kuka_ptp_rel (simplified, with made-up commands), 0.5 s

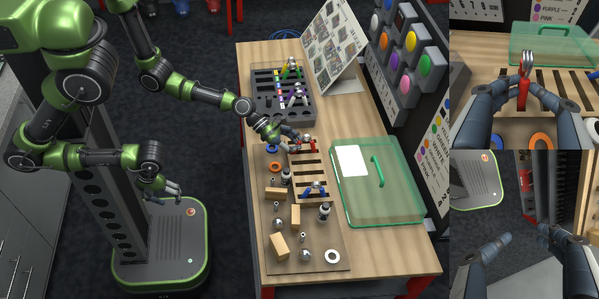R joints 3 -50 138 0 -108 0, 171 -225 957, 35 -2 -94, 94 -4 35, 40, tips 0 -29 145, 12 28 146, -12 28 146. L joints -24 3 83 46 -32 60, 626 -21 956, 84 -5 -55, -6 -100 -1, 10, tips 0 14 144, 12 -13 146, -12 -13 146. Torso joints 768. Base. Camera 390 -930 2077, -2 63 -78, 100 -4 -6

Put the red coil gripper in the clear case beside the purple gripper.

R: PTP_REL {A1 -0.22, A2 0.01, A3 0.01, A4 0.06, A5 -0.03, A6 0.23}
R: GRIP(39.8)
L: PTP_REL {A1 6.86, A2 -2.34, A3 17.33, A4 -4.69, A5 -15.80, A6 7.11}
L: GRIP(0.0)
